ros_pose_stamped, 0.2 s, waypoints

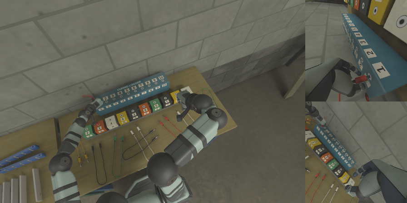R 391 -382 1233, 0 0 -100, 100 0 0, 15, tips 13 20 104, 12 59 106, 5 36 62, -8 34 55. L 755 45 945, 64 19 -74, -34 94 -5, 9, tips 9 -24 104, 17 -53 105, 6 -36 57, -8 -34 51. Base. Camera 120 -172 1915, 45 -12 -89, -38 -92 -6
right_pose: {position: {x: 0.3910, y: -0.3821, z: 1.2335}, orientation: {x: -0.707, y: -0.707, z: 0.000, w: 0.001}}
right_gripper: {position: 0.0154}
right_thumb: {thumb_x: 0.0126, thumb_y: 0.0197, thumb_z: 0.1042}
right_index: {index_x: 0.0124, index_y: 0.0590, index_z: 0.1057}
right_middle: {middle_x: 0.0052, middle_y: 0.0365, middle_z: 0.0621}
right_ring: {ring_x: -0.0084, ring_y: 0.0339, ring_z: 0.0554}
left_pose: {position: {x: 0.7548, y: 0.0453, z: 0.9454}, orientation: {x: -0.169, y: 0.918, z: 0.038, w: 0.356}}
left_gripper: {position: 0.0088}
left_thumb: {thumb_x: 0.0092, thumb_y: -0.0235, thumb_z: 0.1039}
left_index: {index_x: 0.0171, index_y: -0.0534, index_z: 0.1052}
left_middle: {middle_x: 0.0057, middle_y: -0.0364, middle_z: 0.0573}
left_ring: {ring_x: -0.0082, ring_y: -0.0344, ring_z: 0.0505}
base: {forward: 0.0000, left: 0.0000, turn_left: 0.000}

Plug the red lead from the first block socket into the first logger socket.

right_pose: {position: {x: 0.3904, y: -0.3825, z: 1.2335}, orientation: {x: -0.707, y: -0.707, z: 0.000, w: 0.001}}
right_gripper: {position: 0.0153}
right_thumb: {thumb_x: 0.0120, thumb_y: 0.0200, thumb_z: 0.1050}
right_index: {index_x: 0.0122, index_y: 0.0592, index_z: 0.1057}
right_middle: {middle_x: 0.0051, middle_y: 0.0365, middle_z: 0.0623}
right_ring: {ring_x: -0.0084, ring_y: 0.0339, ring_z: 0.0555}
left_pose: {position: {x: 0.7552, y: 0.0458, z: 0.9636}, orientation: {x: -0.162, y: 0.919, z: 0.055, w: 0.354}}
left_gripper: {position: 0.0192}
left_thumb: {thumb_x: 0.0132, thumb_y: -0.0185, thumb_z: 0.1049}
left_index: {index_x: 0.0131, index_y: -0.0604, index_z: 0.1052}
left_middle: {middle_x: 0.0047, middle_y: -0.0364, middle_z: 0.0613}
left_ring: {ring_x: -0.0082, ring_y: -0.0339, ring_z: 0.0538}
base: {forward: -0.0001, left: 0.0000, turn_left: 0.000}
